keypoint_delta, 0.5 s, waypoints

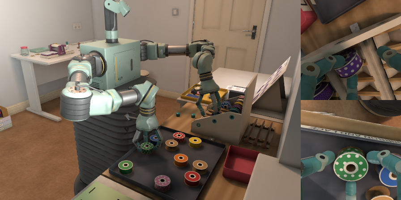R -11 563 846, 0 100 0, 79 0 62, 56, tips 0 -36 147, 31 18 146, -31 18 147. L 298 476 997, 24 92 -32, -84 36 41, 46, tips 0 53 147, 16 -10 148, -20 -9 148. Base. Camera 594, 0 39 92, 100 -1 0

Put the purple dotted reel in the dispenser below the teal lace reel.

R499503499498500498505499505t500501500i500500500m500500500 L500502500497502502504498498t500500500i503498499m497498500 B500500500
